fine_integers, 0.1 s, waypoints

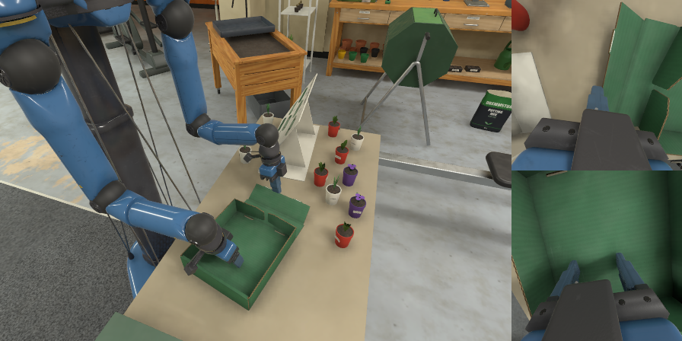R 451 -105 819, 1 34 -94, 100 -3 0, 70. L 452 193 845, 18 0 -98, -2 -100 0, 0. Base. Camera 791 -466 1573, -41 64 -65, 85 52 -3
45102,-10487,81873,-20633,-20119,-3593,6967,45181,19338,84476,31270,-336,2854,0,0,0,0

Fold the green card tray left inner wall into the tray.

45113,-10422,80868,-20664,-20052,-3616,6964,45407,17864,86875,31172,-448,3075,42,14,-21,-12
